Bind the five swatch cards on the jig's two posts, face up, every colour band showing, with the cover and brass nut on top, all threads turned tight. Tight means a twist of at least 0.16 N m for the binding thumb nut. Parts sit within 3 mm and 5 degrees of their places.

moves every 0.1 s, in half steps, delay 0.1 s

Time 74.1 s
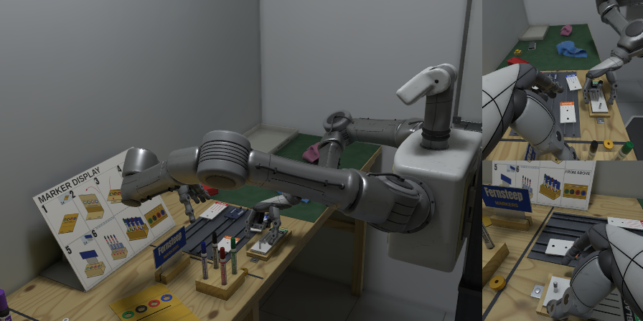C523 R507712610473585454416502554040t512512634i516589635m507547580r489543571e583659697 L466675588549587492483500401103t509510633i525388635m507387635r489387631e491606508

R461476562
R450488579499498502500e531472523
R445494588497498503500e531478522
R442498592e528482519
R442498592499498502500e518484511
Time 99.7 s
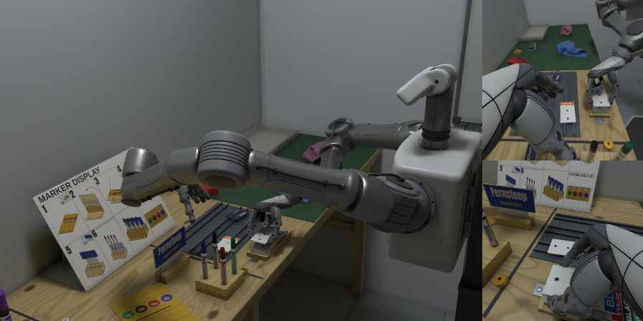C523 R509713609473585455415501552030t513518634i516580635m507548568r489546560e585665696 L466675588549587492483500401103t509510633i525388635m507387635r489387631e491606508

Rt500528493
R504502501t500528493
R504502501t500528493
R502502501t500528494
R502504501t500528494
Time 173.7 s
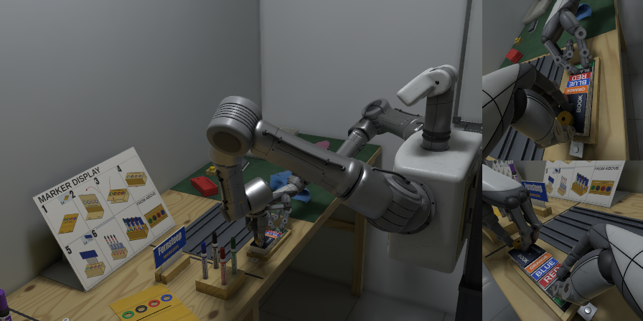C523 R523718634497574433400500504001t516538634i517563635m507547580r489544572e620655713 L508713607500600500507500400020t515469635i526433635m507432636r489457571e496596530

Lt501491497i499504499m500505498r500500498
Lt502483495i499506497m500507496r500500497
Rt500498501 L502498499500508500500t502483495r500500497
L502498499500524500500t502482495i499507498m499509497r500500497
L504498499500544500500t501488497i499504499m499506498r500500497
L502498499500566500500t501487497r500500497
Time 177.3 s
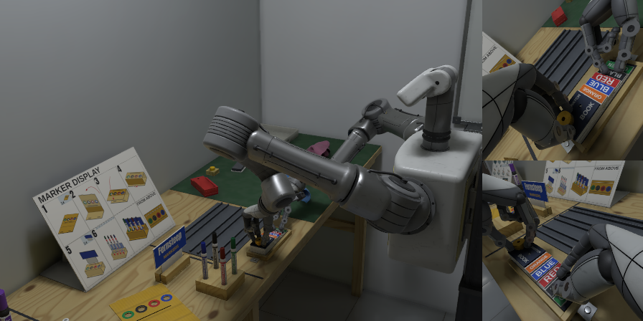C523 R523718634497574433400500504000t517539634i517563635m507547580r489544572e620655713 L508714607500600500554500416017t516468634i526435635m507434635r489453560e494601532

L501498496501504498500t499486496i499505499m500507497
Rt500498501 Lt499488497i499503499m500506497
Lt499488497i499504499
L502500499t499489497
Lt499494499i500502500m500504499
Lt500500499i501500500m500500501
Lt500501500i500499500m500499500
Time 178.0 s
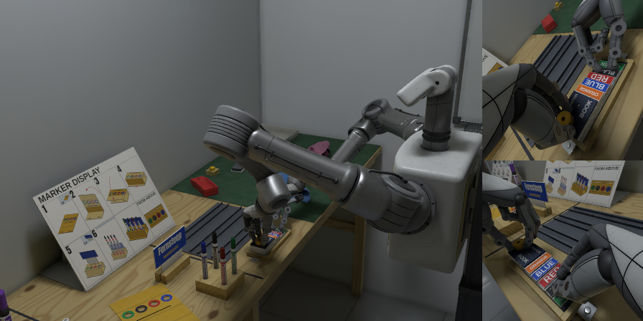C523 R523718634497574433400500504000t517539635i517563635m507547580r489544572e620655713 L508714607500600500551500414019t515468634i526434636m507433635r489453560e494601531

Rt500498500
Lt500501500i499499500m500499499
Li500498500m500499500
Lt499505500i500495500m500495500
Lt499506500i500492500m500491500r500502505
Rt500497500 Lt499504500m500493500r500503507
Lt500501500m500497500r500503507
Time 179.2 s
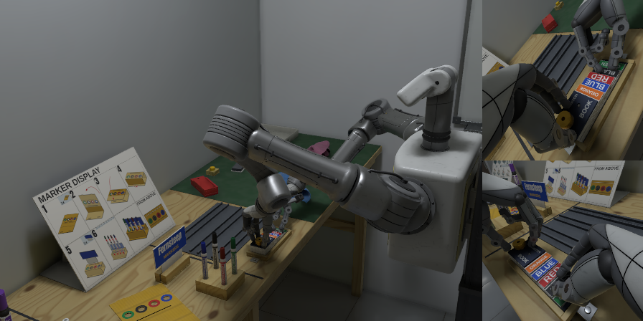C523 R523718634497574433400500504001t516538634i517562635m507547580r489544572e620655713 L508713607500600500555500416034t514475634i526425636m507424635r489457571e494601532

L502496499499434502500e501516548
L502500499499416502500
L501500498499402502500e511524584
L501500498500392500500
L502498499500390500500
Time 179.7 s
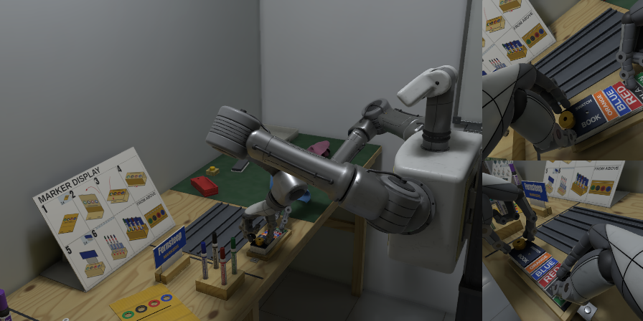C523 R523718634497574433400500504000t517538634i517563635m507547580r489544572e620655713 L508713607500600500593500464034t514475634i526424636m507424635r489457571e495605544

Rt500498501 L502498499498390501500e513536570
L501500496498390501500
L503500497500390500500
L502500499500390500500
L501500498500390500500
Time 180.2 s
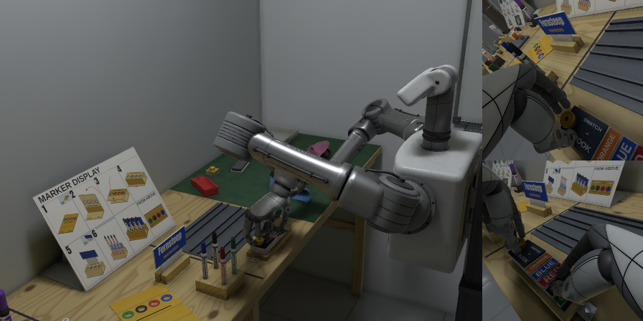C523 R523718634497574433400500504000t517539634i517563635m507547580r489544572e620655713 L508712607500600501579500562034t514475634i526424636m507424635r489457571e497615560

L501500498500390500500e491544504
L501500498501392498500
L501500498501392498500
L501500496500390500500
L501500496500390500500
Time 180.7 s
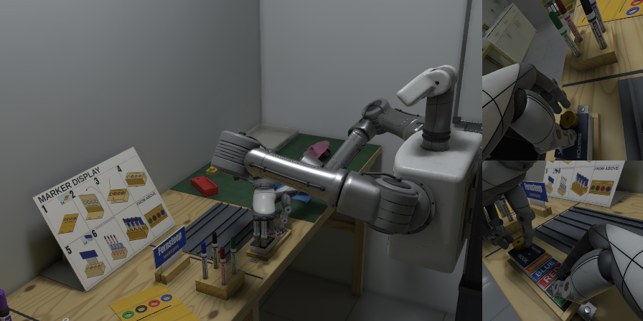C523 R523718634497574433400500504000t517539634i517563635m507547580r489544572e620655713 L509712607500600500488500599034t514475634i526424636m507424635r489457571e494626560

L501500498502390499500e474526440
L501500498502392499500
L499500498502392501500
L499500498502390501500
L501500498502390499500
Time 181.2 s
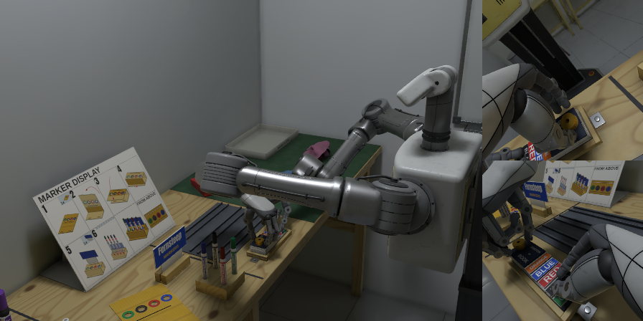C523 R523718634497574433400500504000t517538634i517563635m507547580r489544572e620655713 L509713607499600499409500542034t514475634i526424636m507424635r489457571e487633543

L501500498504390499500
L498498499504390501500
L499498498504390501500e501470409
L501498498504390501500
L502498501504390501500
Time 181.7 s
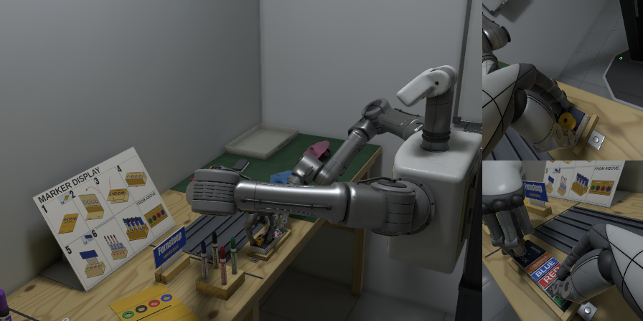C523 R523718634497574433400500504000t517538635i517563635m507547580r489544572e620655713 L508713607500600498417499444034t514475634i526424636m507424635r489457571e484629518

L502496501504398501500
L504496501504408501500
L502498499502426501500
L501502498502446501500
L499504498501466502500e528450560
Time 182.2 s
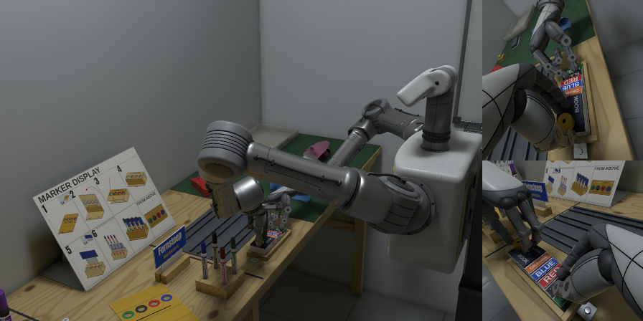C523 R523718634497574433400500504000t517538635i517563635m507547580r489544572e620655713 L509713607501600499491499400034t514475634i526424636m507424635r489457571e492603522

hold
hold
L501500496501500502500
hold
hold
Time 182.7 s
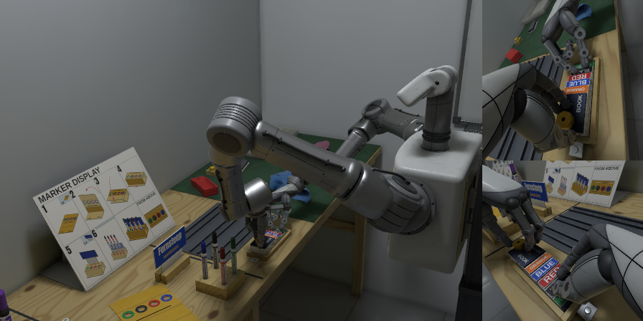C523 R523718634497574433400500504001t516538635i517563635m507547580r489544572e620655713 L508714607500600500507500400034t514475634i526424636m507424635r489457571e496596530

hold
Lt501497500i500504500m500504500
Lt501493500i500507500m500507500
Rt500498500 Lt502490500i500510500m500510500
Lt501491500i500506500m500505500
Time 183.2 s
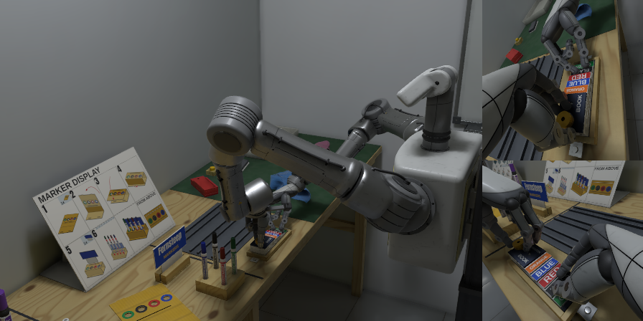C523 R523718634497574433400500504000t516538635i517563635m507547580r489544572e620655713 L508714607500600500507500400025t515470634i526429636m507429636r489457571e496596530

Lt500502500i500506500m500506500
Lt501491497i499504498m500505497r500500499
Lt502480493i498508496m499510495r500500497
Lt503470489i498511495m499512493
L502498499500508500500t503472490r500500497
L502496501500524500500t503473490i498512496m500512495r500500497
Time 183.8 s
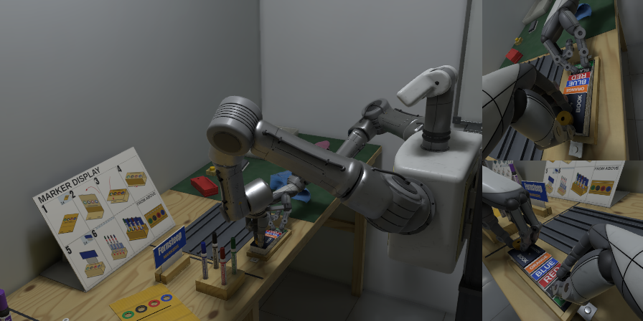C523 R523718634497574433400500504001t517538634i517563635m507547580r489544572e620655713 L508714607500600500507500400017t516467634i525435634m506433635r489457569e496596530

L502498501500544500500t502473490r500500497
L502498499500562500500t502473490r500500497
L501498498500580500500t502472490i499510497r500499497
L501498498501594498500t502472490r500499497
L501498498501602498500t502473490i498511496r500499497e479598508
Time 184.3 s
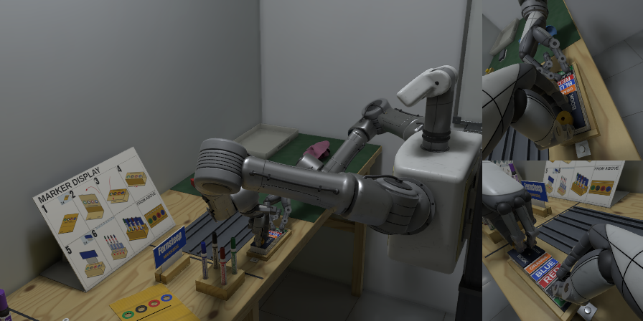C523 R523718634497575433400500504001t516538634i517562635m507547580r489544572e620655713 L508714607499600499453499412017t516467634i526435635m507433635r489456564e485624513

R502502499 L502498501501604498500t502473490r500499498
Rt500499501 L504498501501604498500t502474490m499513494r500499498
Ri499501501 L504498499500606500500t502474490r500499499
Rt500500501 L504498499498606499500t502474490r500498499
L504498499498604499500t502474490
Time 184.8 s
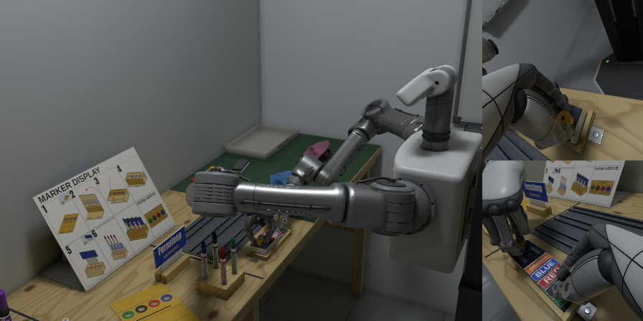C523 R523718634497574433400500504001t516538635i517562635m507547580r489544572e620655713 L508714607499600501402500478016t516467634i525435635m507433635r489455561e484634525

Ri499502500 L504498499498604499500t502473490
Rt500499500 L504498499498606501500t502473490e524492598
L504498499498606501500t502473490
Rt500499499 L504498499498606501500t502473490
L505498497499600502500t502473490
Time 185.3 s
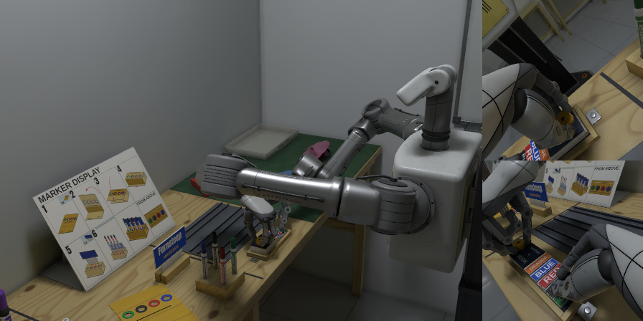C523 R523718634497574433400500504000t516538635i517563636m507547580r489544572e620655713 L508714607500600501427500568016t516467634i525435635m507434635r489453560e489633549

L505498497499590502500t502473490e525472551
L505498497498582501500t502473490
L505498497498580501500t501473490
Ri499502500 L505498497498580499500t501473490
L505498497498580499500t501473490
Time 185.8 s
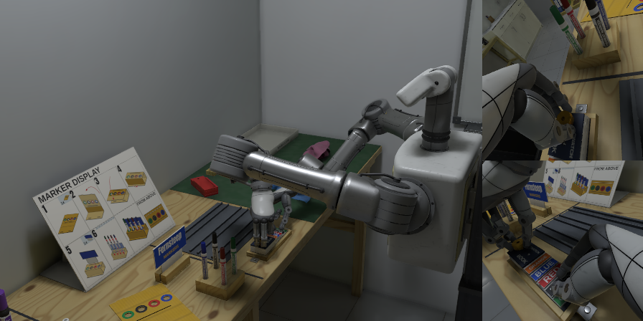C523 R523718634497574433400500504000t517538634i517562635m507547580r489544572e620655713 L508714607500600501499499600016t516467634i525435635m507434635r489453560e494627560

Rt500500501 L504498495500580500500t501473490
L504498495500580500500t501473490
L503498497499580502500t501473490e510462501
L503498497499580502500t501473490
Ri500499500 L503498497498580499500t501474490
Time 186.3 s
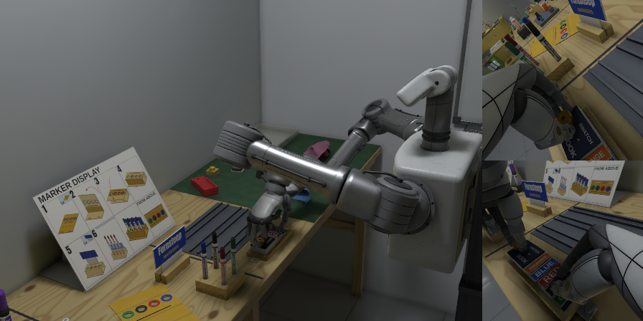C523 R523718634497574433400500504000t517539634i517564635m507547580r489544572e620655713 L508714607500600501566500575017t516467634i525434635m507434635r489453560e497618561

L501498496498580499500t501474490
Rt500498500 L501498496500580500500t501474490
L503498497500580500500t501474490m500512495
L503498497500580500500t500474490
L503498497502582501500t500474490i498514495e492472450
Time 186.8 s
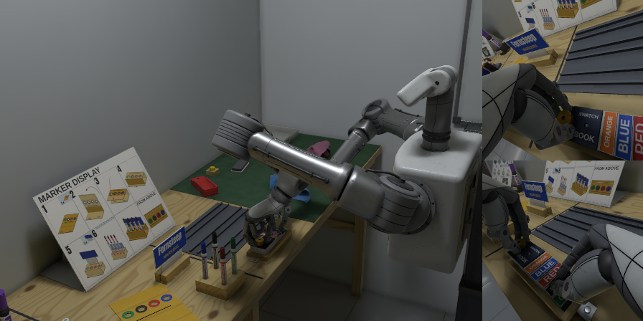C523 R523718634497574433400500504000t517539634i517563635m507547580r489544572e620655713 L508714607500600500599500513017t516467634i525433635m506433635r489453560e496611555

L502498501502580501500t500474490i498515495m500511495
L502498501500580500500t500474490
L502498501501580498500t500474491
L505498504501580498500t500474490m500508496
Rt500499501i500502501 L507498504501570498500t500474490i498517494m500506497e499484454
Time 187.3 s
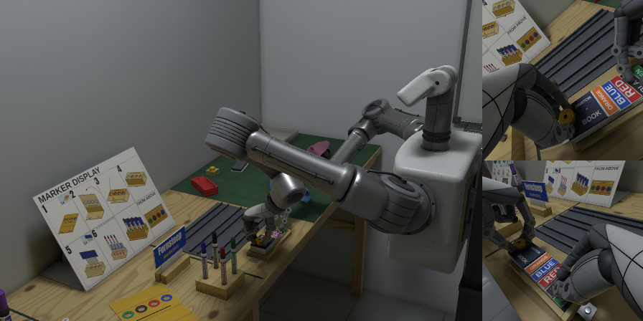C523 R523718633497574433400500504000t517538634i517562635m507547580r489544572e620655713 L507714606500600499582500443015t516466634i525432636m507437634r489453560e494604539

L509498505502556499500t500474490m500503498e503482470
L509498505502536499500t500475490m500502499e503490484
Ri499504501 L511498505501516498500t500475490e501496498
Lt500475490e501500504
Lt499475490
